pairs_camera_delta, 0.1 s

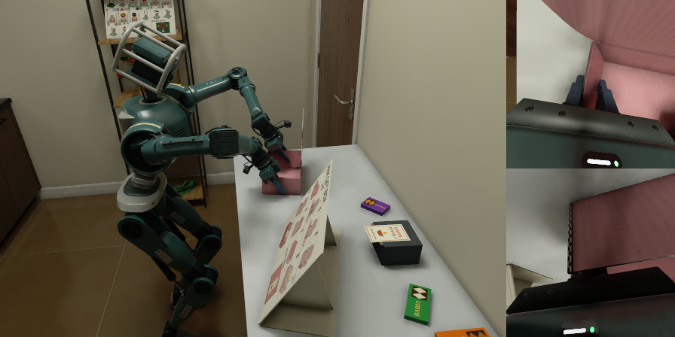R 112 80 1486, 55 76 33, 14 -48 87, 10. L 147 -46 1657, 56 70 44, -12 60 -79, 28. Base. Camera 826, -5 -87 -49

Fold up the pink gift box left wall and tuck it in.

R: position x=+0 y=+10 z=+6 rotation rx=-1.0 ry=+0.8 rz=-0.3 grip=-1 | L: position x=-2 y=+8 z=+9 rotation rx=-0.4 ry=+0.2 rz=-0.3 grip=-10 | base forward=+0 left=+0 turn_left=+0.0
